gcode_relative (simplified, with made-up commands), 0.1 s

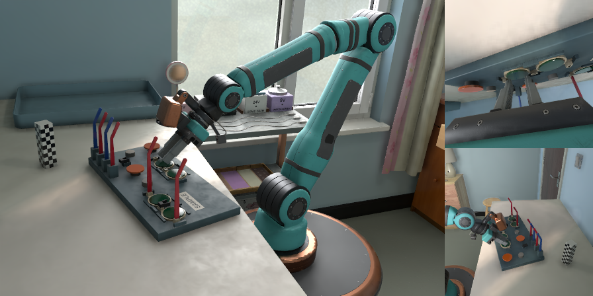R 452 123 46, 70 17 -69, -24 97 0, 25. Camera 545 1182 539, -21 -89 -40, -98 21 4

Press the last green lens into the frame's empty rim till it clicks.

G91 G1 X0.8 Y1.1 Z-3.0
